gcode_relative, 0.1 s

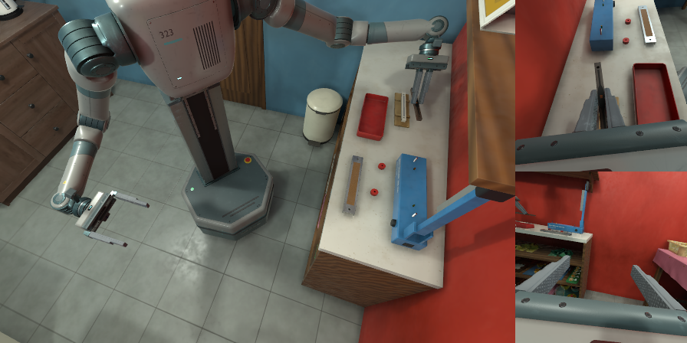R 323 -402 78, 74 67 -7, 67 -74 0, 128. L 455 737 117, 51 -45 -73, -66 -75 0, 15. Base. Camera 811 -171 841, -49 24 -84, 51 86 -6

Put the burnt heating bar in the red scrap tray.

T2 G91 G1 X-13.2 Y-15.1 Z-6.9 A0.0 B0.0 C-1.4 S0.0
